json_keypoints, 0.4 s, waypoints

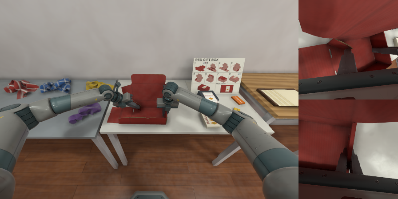R 634 -108 818, 16 0 -99, -2 -100 0, 9. L 666 87 860, 30 -58 -76, -13 -81 56, 0. Base. Head 0 43. Camera 139 1 1436, 72 0 -69, 1 -100 0
{"right": {"points": [614.9, -107.5, 936.6, 634.6, -93.2, 818.2, 634.1, -122.0, 818.1]}, "left": {"points": [630.8, 155.7, 951.1, 665.0, 78.4, 865.3, 667.7, 94.7, 854.1]}, "base": [0.0, 0.0, 0.000], "head": [0.006, 0.756]}

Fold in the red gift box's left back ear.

{"right": {"points": [614.4, -107.0, 933.2, 633.1, -96.9, 814.7, 632.8, -117.2, 814.6]}, "left": {"points": [593.8, 208.2, 1010.6, 606.8, 130.8, 919.3, 608.0, 147.1, 907.8]}}
